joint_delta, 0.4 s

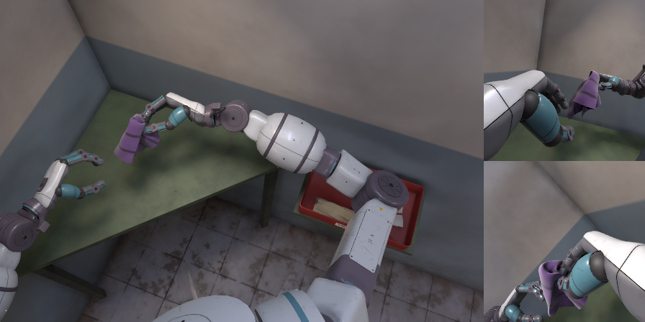R joints 76 51 -51 104 116 -28 35, 749 -61 288, -17 97 -19, 98 18 0, 1, tips 22 49 151, 29 71 154, 6 70 154. L joints 63 59 -41 117 84 -25 30, 692 109 235, 8 -80 -59, -89 21 -40, 39, tips 21 -28 153, 30 -88 154, 5 -88 154. Torso joints 452. Base. Camera 111 -87 1286, 40 -16 -90, -38 -92 0

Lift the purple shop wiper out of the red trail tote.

R500500500500500500500499t502520492i500483493m500493497 L415463563521336540778501t500500500m500500500 B500500500
